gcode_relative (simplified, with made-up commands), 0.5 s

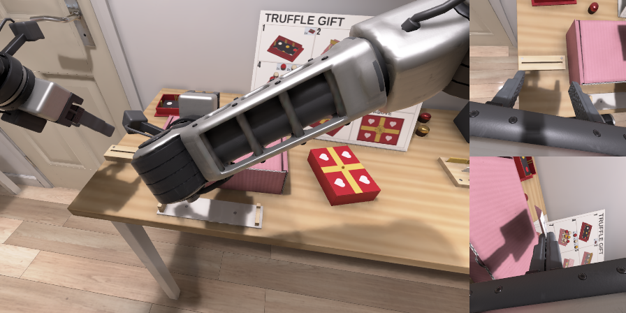R 459 106 959, 94 3 -35, 35 2 94, 0. L 409 331 950, 52 -13 -85, -23 -97 0, 69. Base. Head 9 45. Camera 121 13 1198, 70 11 -70, 16 -99 0

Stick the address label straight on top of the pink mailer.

T1 G91 G1 X-2.3 Y-0.6 Z-19.5
